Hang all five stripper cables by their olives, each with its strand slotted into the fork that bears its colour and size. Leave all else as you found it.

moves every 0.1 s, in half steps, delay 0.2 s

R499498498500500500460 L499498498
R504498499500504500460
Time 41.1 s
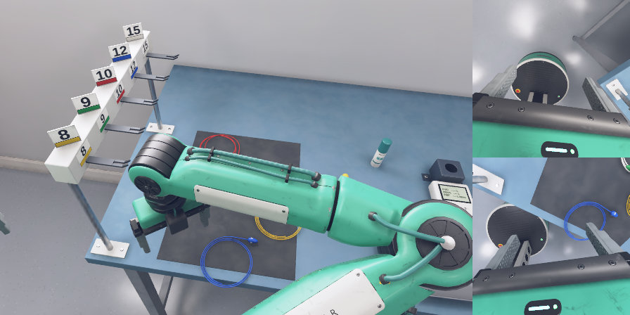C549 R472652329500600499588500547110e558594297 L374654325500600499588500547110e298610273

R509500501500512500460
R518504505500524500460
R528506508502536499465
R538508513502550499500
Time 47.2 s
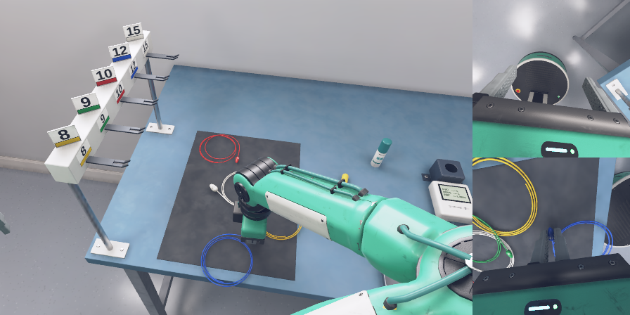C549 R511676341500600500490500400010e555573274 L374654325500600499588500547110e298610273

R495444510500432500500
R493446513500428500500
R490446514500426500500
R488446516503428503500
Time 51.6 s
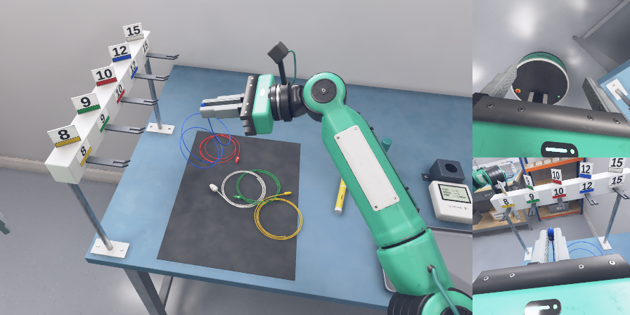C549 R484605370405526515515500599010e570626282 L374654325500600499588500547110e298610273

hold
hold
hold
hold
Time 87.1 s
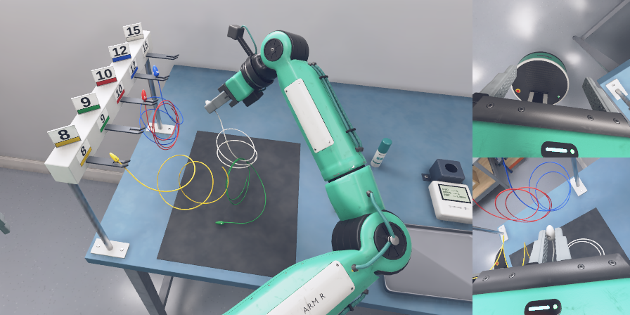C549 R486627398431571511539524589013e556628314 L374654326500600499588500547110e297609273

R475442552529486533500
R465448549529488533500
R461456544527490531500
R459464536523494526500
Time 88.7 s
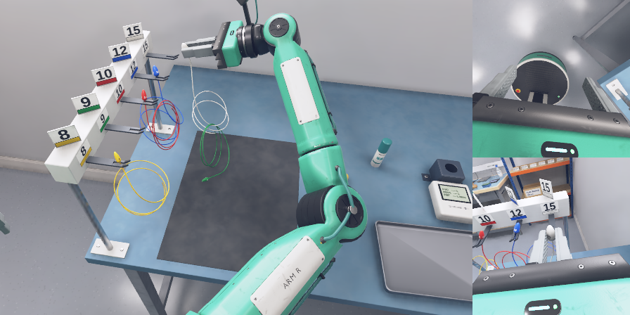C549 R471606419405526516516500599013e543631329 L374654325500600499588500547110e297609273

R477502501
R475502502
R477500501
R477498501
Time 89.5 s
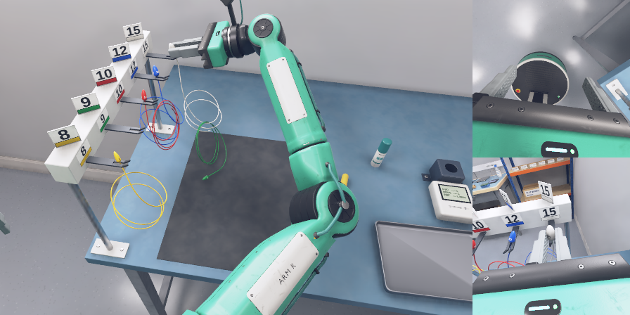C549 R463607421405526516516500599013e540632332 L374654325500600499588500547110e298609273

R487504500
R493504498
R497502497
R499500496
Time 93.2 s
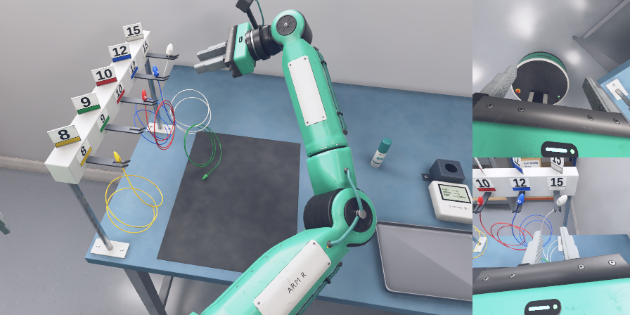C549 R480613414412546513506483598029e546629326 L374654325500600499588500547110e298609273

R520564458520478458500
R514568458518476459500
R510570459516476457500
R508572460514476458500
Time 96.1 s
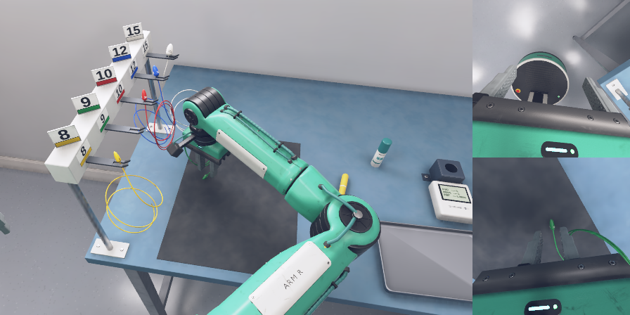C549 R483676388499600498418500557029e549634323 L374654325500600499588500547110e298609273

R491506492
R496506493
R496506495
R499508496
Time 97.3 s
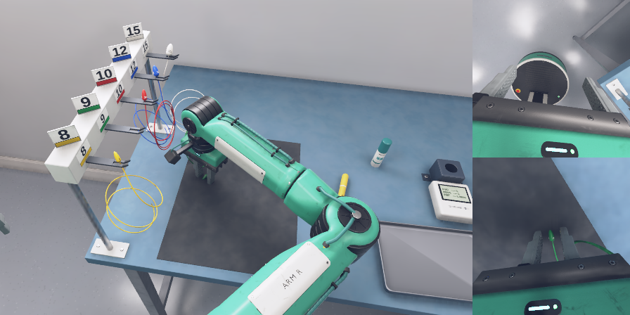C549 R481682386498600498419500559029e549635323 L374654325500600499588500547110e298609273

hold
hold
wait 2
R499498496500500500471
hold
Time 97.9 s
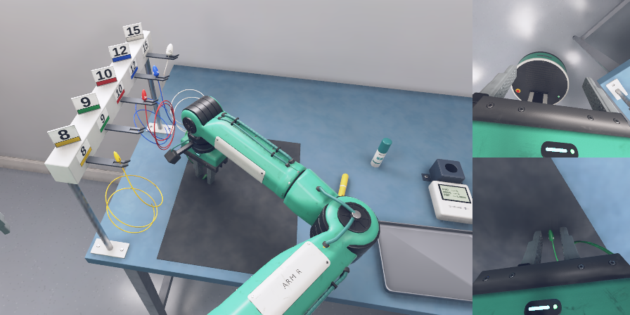C549 R481682386498600497419500559029e549635323 L374654325500600499588500547110e298609273

hold
hold
R499496498
R499490498
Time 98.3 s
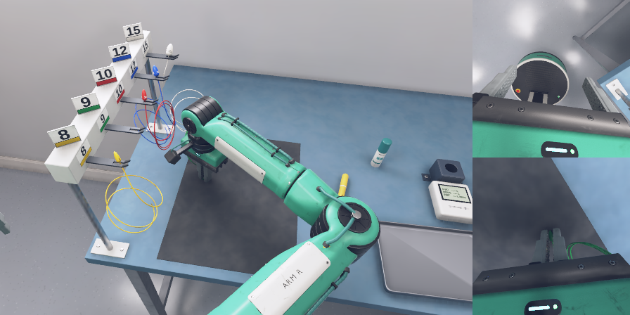C549 R481682386498600497419500559007e549635323 L374654325500600499588500547110e298609273

R503480497500502500500
R509468495500506500500
R523456493501510504500
R536442489501516510500
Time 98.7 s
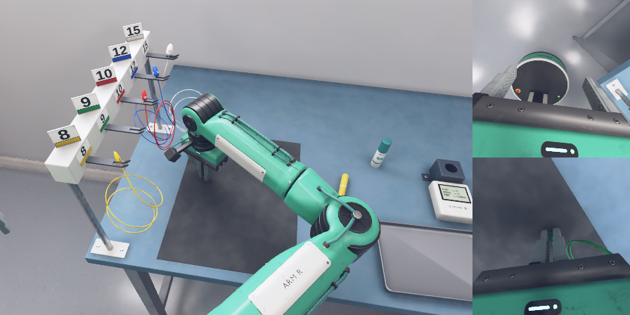C549 R482679386498600497420500560007e549634323 L374654326500600499588500547110e298609273

R549430482502522518500
R558424477500526525500
R561418472500528532500
R557412467499530536500
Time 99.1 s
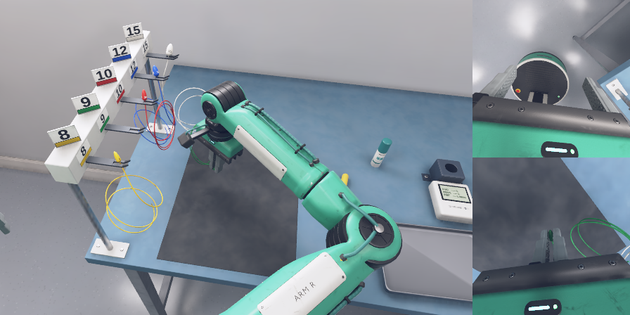C549 R490667384488599499429492570007e554631316 L374654325500600499588500547110e298609273

R547410464498530539500
R540408460496530539500
R528406456494530540500e526490435
R514404452492528540500
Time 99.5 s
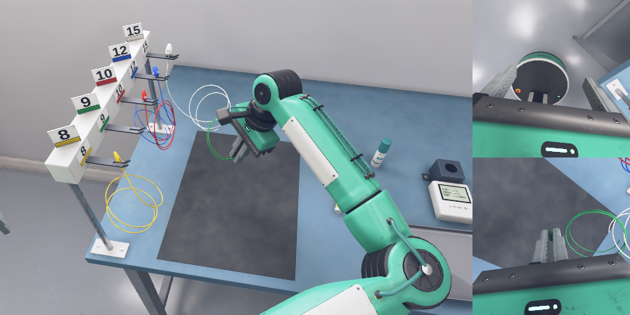C549 R502649377463593503450477584007e564624299 L374654325500600499588500547110e297609273

R499404450489526539500
R482406449487524540500
R462412453486524542500
R443422459486522542500
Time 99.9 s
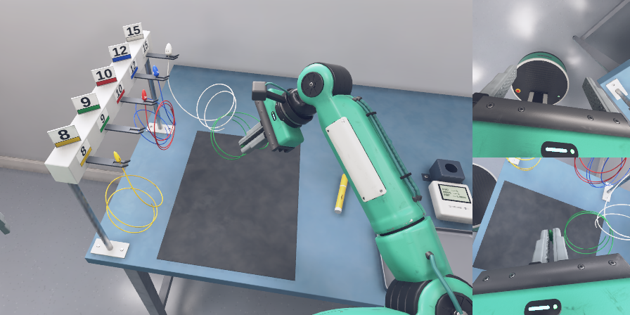C549 R504629368439579508476473593007e569623285 L374654325500600499588500547110e298609273

R426430467484520543500
R414442475482518543500
R405454484482516541500
R400466494482514541500
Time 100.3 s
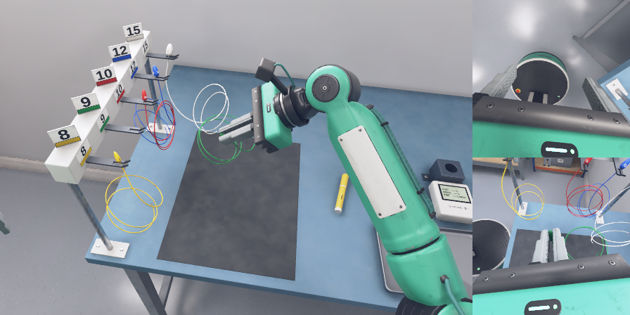C549 R491613360419558511500480598007e571623279 L374654325500600499588500547110e298609273

R401476500483512539500
R411484503487510533500
R428490504493506523500
R449494504497504516500
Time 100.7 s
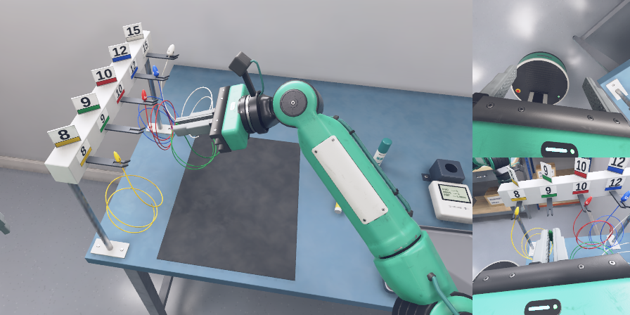C549 R471606359407535514513496599007e570624280 L374654326500600499588500547110e298609273

R469496501
R487498498499500503500
hold
hold
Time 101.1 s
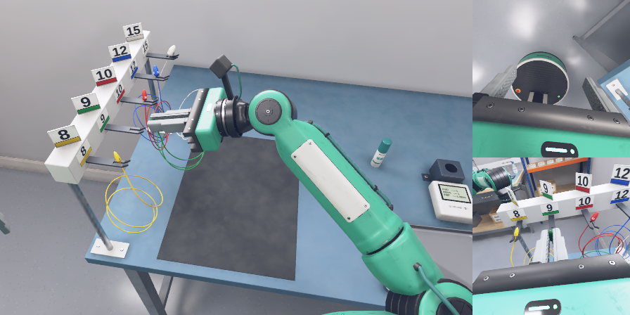C549 R462605360405526516516500599007e569624284 L374654326500600499588500547110e298609273

R499498498502500499500
hold
hold
R495500497
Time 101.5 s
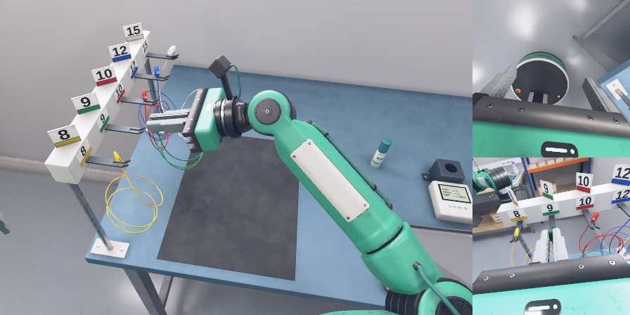C549 R462606360405526515516500599007e569624285 L374654325500600499588500547110e298609273

R491502499
R485502499
R479504500
R475502502
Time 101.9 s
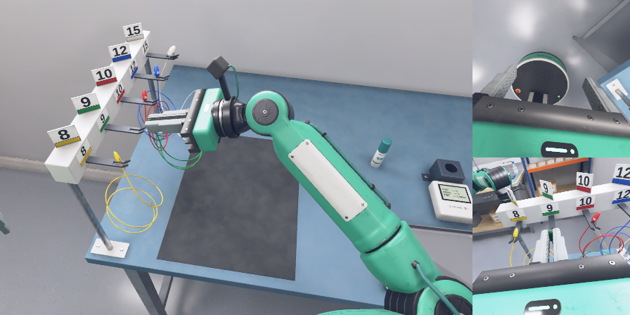C549 R461606360405526515516500599007e569624285 L374654325500600499588500547110e298609273

R475502502
R475500502
R475498502
R477498501
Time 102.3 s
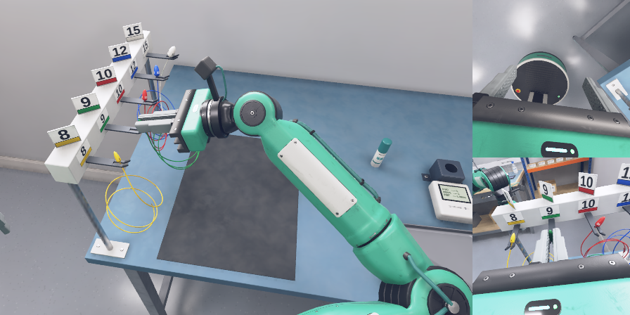C549 R456607361405526515516500599007e568624289 L374654325500600499588500547110e298609273

R479500500
R483502499
R489506499
R493506498
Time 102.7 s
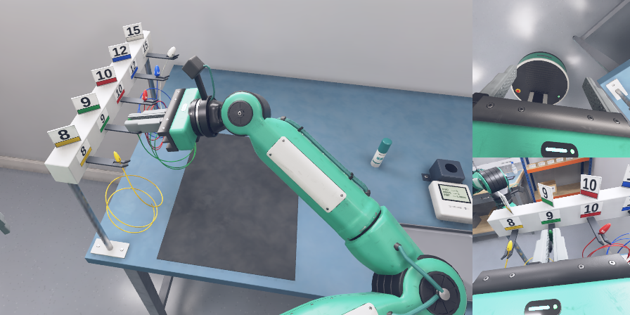C549 R451608362405526515516500599007e567624293 L374654325500600499588500547110e298609273

R495504497
R497502497
hold
hold
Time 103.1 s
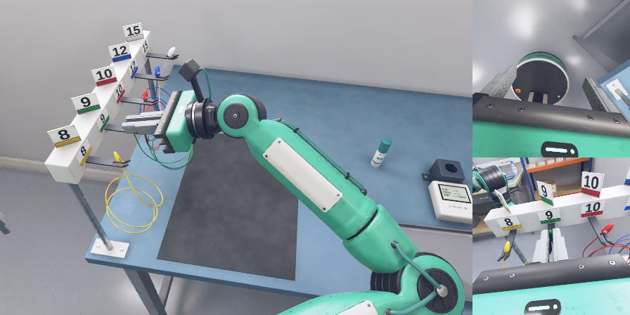C549 R450609362405526515516500599007e566624294 L374654325500600499588500547110e298609273

hold
hold
hold
R501500496
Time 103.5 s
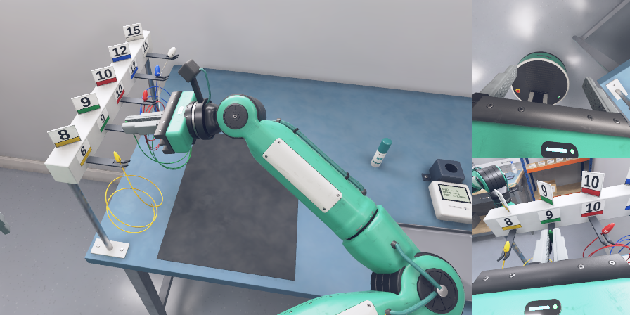C549 R450609362405526515516500599007e566624294 L374654325500600499588500547110e298609273

hold
hold
hold
hold
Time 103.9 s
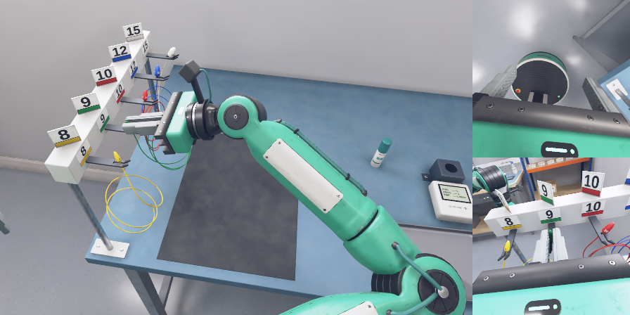C549 R450609362405526515516500599007e567624293 L374654325500600499588500547110e298609273

hold
hold
hold
hold
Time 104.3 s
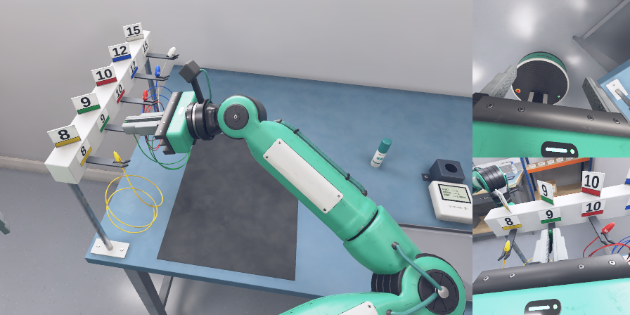C549 R450609362405526515516500599007e567624293 L374654325500600499588500547110e298609273

R499500498500500500522
hold
hold
hold
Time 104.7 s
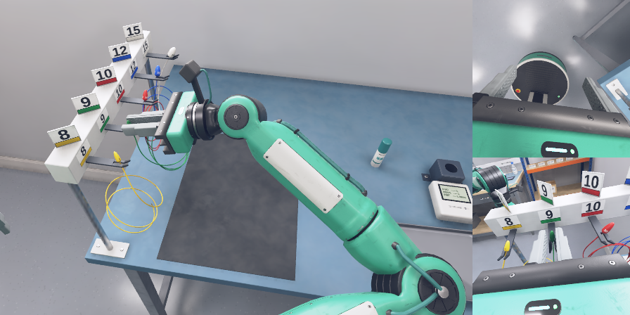C549 R450609362405526515516500599026e567624293 L374654325500600499588500547110e298609273

R501496496
R507496496
R517494495
R533490492
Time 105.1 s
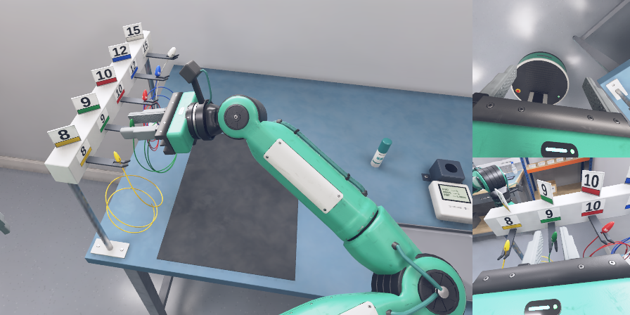C549 R450609362405526515516500599029e567624293 L374654325500600499588500547110e298609273

R548484493
R566480498
R580478506
R591474515
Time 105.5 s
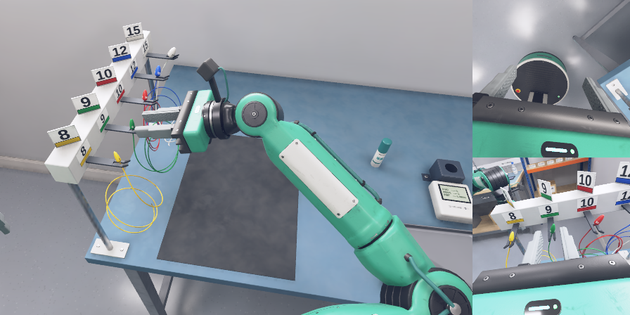C549 R459607361405526515516500599029e568624288 L374654325500600499588500547110e298609273

R593472521
R584472522
R569478518
R548484514
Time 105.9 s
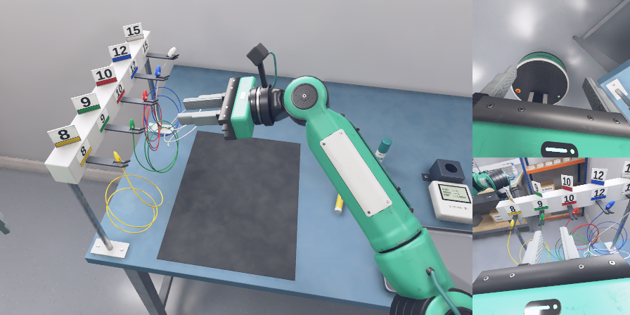C549 R478602366405526515516500599029e570624281 L374654325500600499588500547110e298609273

R530488507
R513494500
hold
hold
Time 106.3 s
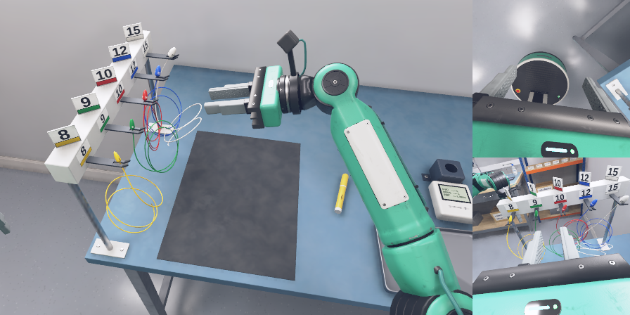C549 R488599369405526515516500599029e570624281 L374654326500600499588500547110e298609273

hold
R499496498
hold
hold
hold
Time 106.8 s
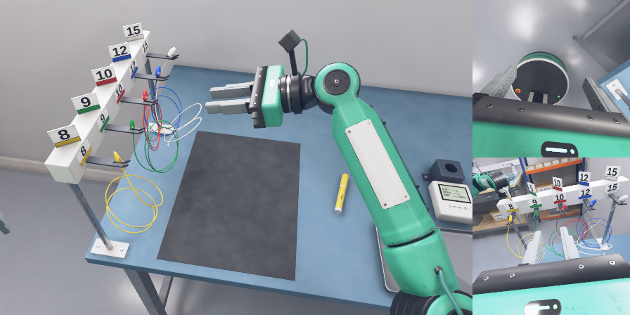C549 R488599369405526515516500599029e570624281 L374654325500600499588500547110e298609273

hold
hold
hold
hold
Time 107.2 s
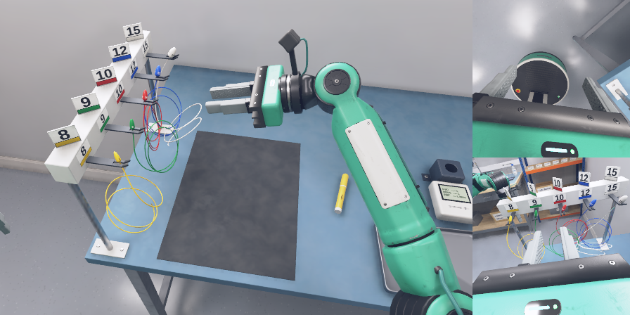C549 R488599369405526515516500599029e570624281 L374654325500600499588500547110e298609273

hold
hold
hold
hold
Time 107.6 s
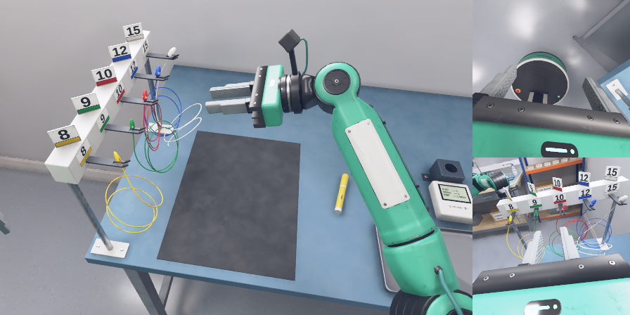C549 R488599369405526515516500599029e570624281 L374654325500600499588500547110e298609273

done
